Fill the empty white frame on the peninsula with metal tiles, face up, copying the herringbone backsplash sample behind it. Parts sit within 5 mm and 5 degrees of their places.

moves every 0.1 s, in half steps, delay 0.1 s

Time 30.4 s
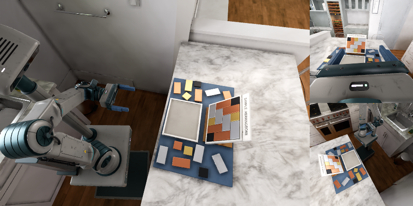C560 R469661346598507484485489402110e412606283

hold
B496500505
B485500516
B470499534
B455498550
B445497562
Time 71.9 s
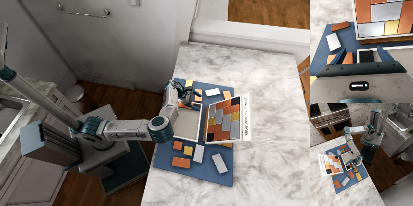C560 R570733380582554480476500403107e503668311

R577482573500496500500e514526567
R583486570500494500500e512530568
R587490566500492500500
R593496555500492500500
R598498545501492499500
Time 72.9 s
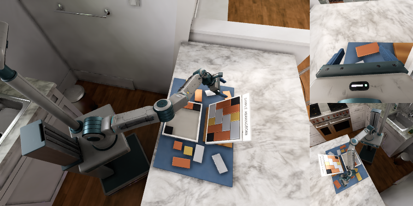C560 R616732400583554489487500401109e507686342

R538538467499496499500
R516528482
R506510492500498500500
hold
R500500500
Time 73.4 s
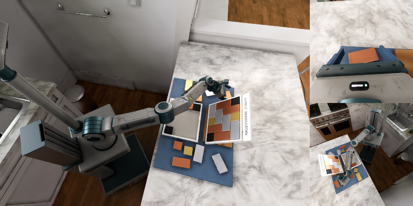C560 R623738395584554492490500400109e508693343

R500504500
R499514499
R499524496
R500526497
R501518499
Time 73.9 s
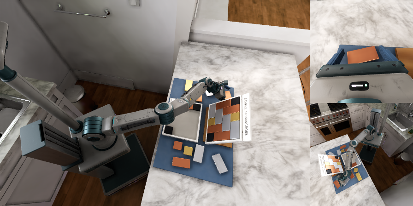C560 R623742394584554492490500400109e508695342

hold
hold
R499500499500500500478
hold
hold
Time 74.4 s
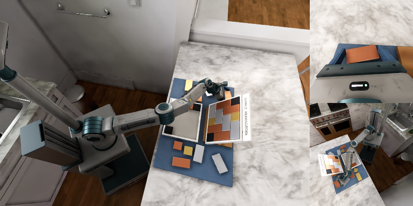C560 R623743394584554492490500400099e508695342

hold
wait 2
R500474500
R494452503500498500500
R464442517500488500500
R428454532500474500500e498422428
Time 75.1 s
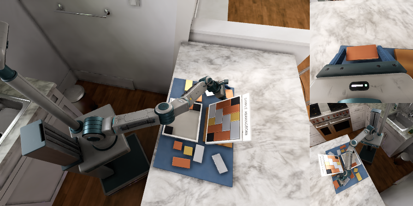C560 R620736396584554494493500400098e508690339

R407466536500466500500e494424412
R400478531500462500500
R403486529500460500500
R407490522500460500500
R411492513500460500500
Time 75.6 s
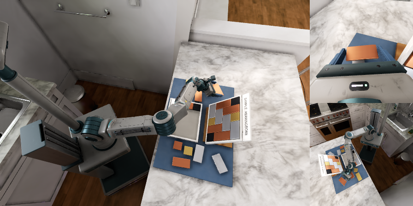C560 R597730403582553521526499403098e506674318

R416494505501460501500
R422494497501460501500
R427496490500460500500
R430498481500460500500
R434500474500460500500
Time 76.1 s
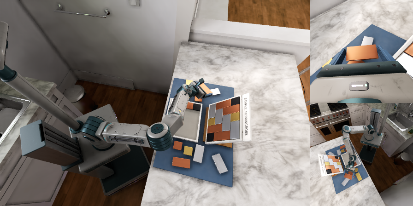C560 R579729402571554545554499416098e501669303

R440500466500460500500
R443500457500460500500
R450502448501460501500
R455504441501460501500
R461506432500462500500
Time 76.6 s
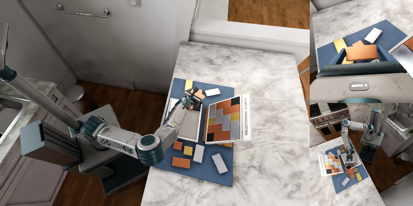C560 R564729392551554567580499439098e492660287

R462508425500462500500
R468512414500460500500
R473516410500462500500
R481522422499468501500
R487524443499478501500
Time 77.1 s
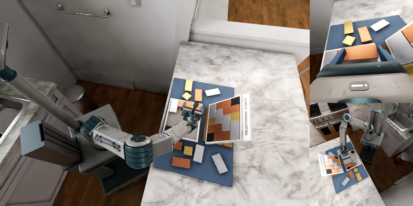C560 R556733372527554580595499469098e483649283

R495518469500488500500
hold
hold
hold
hold
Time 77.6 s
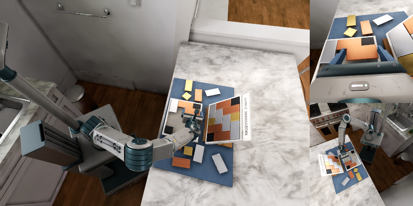C560 R555736366520555581597499476098e483651281

hold
R500504500500502500500
R501510501500504500500
R501514501
R501514501
R500514500
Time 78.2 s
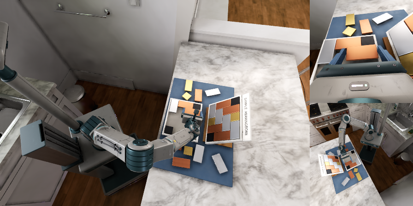C560 R555738366522554581597499474098e484652281

R500512500
R500508500
R500504500500500500510
R500500500500500500508
hold
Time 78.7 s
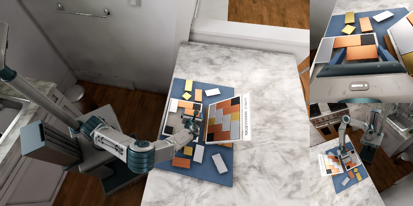C560 R555740366522555581597499474108e484654280

R500500500
hold
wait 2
R501478504
R505456514497500500460
R519450546494496500460
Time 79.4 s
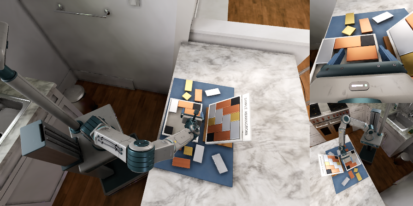C560 R555737367522555581597499474106e484653281

R533464576493494501460
R543482595491492503486
R546496597490492504500
R543510597491492503500
R541524593490494501500
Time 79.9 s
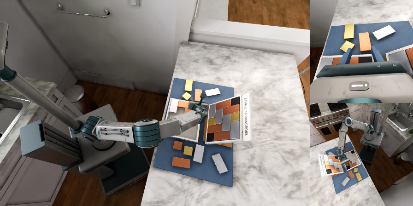C560 R564731387516561578598500480059e490648300

R533536570493496501500
R521538546494496500500
R511526520
hold
hold
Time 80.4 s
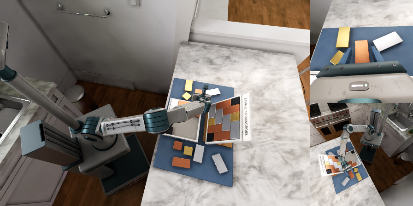C560 R570739401512565575599499484059e498656316

hold
hold
hold
R502514514
R505528528
R504530527
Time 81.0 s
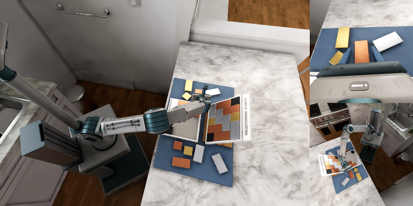C560 R571741403513564575599499484059e500659318

R501516513
R500506500
hold
R501500501
R500498500500500500477e500498506
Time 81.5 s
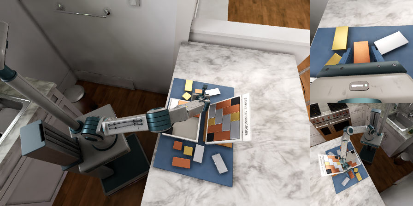C560 R571744405513564575599499484059e501661319

Re498496504
hold
hold
hold
hold
R500474500
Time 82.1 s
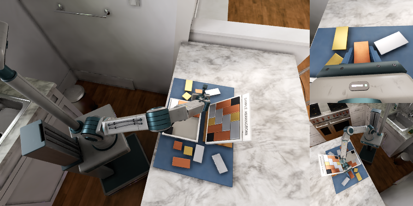C560 R571743405513564575599499484048e500660319

R497450497500504500500
R486440483500516500500
R473452462500530500500
R466466450501538501500
R463478450500540500500
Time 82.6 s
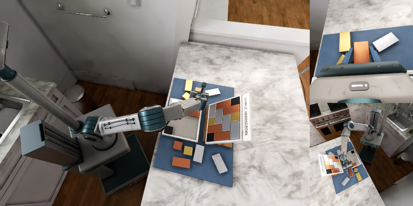C560 R568733400524564573595499470048e494650316

R465488451500540500500
R465490451500540500500
R463492450500538500500
R463492450500538500500
R463496450500540500500
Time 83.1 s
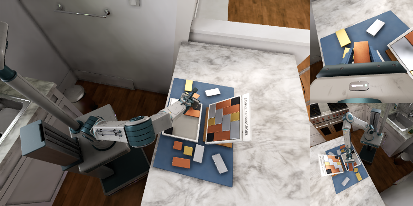C560 R557729386550564559577499436048e483641295

R465496451500540500500
R465496451500540500500
R465496451500540500500
R463500450500540500500
R465502448500540500500
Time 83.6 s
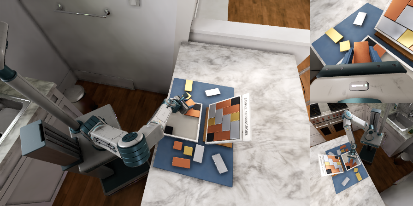C560 R548729373567564538549500413048e478644283

R466502450499542501500
R465502448499542501500
R462504451500540500500
R463506450500540500500
R463508450500540500500
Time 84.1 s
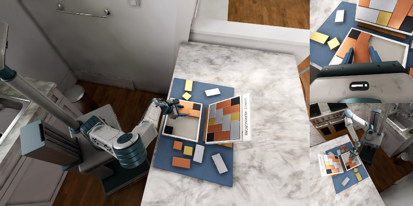C560 R540729361576564515519500402048e476641283

R463510450499540501500
R463514450499542501500
R465516451500540500500
R471522461500532500500
R480526470499524501500
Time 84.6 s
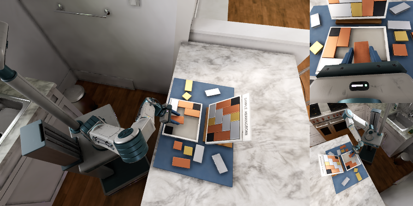C560 R530733348576564488484501401048e477640287

R488520484499514501500
hold
hold
hold
R503504503
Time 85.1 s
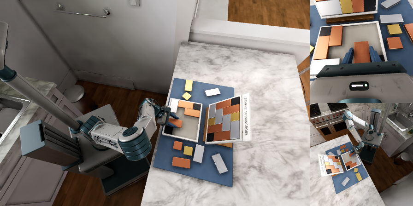C560 R528736345574564481475500403048e480642289

R503510503
R501514501
R500516500
R500516500
R501514501
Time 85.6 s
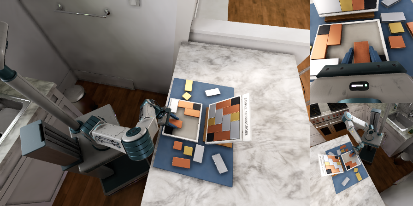C560 R529739346575564481476500403048e483645290

R500508500
R499504499500500500510
R499502499501500499508
R500500500
hold
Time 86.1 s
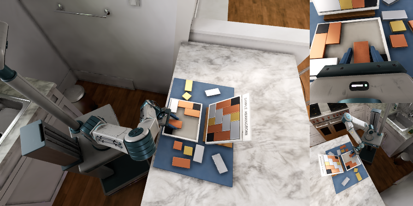C560 R529741346575564482475501403056e484646290

hold
hold
R500478497
R502456487500500500504
R507448452499500499500
R515458420499498499500
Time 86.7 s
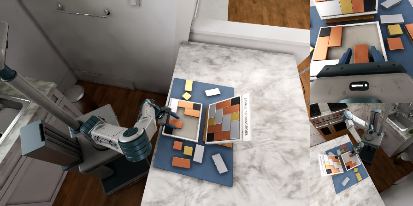C560 R529735344575564482476501403060e480642288

R518470397499496499500
R518480394500496497500
R517488393500496497500
R516494391500496497500
R513500391500496497500
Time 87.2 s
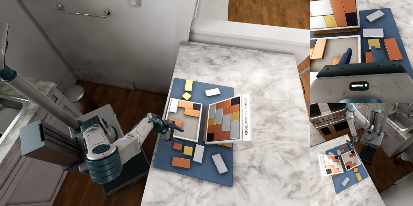C560 R534729315577562484479500402060e453635269

R509508393500496497500
R507518394499496496500
R503528398499496496500
R499536424500496497500
R498538452
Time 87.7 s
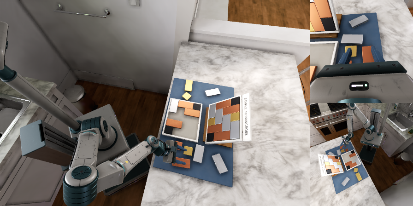C560 R536733291579560486482500402060e440640256

R499528482
hold
hold
R500498500
R500502500
R501514499499500499500
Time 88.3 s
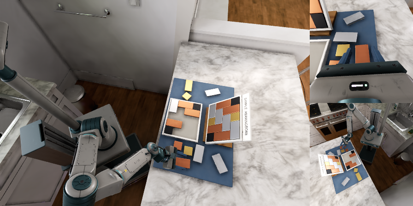C560 R536738287579560486483500401060e438646250

R500526500
R500526500
R500516500
R501506501
hold
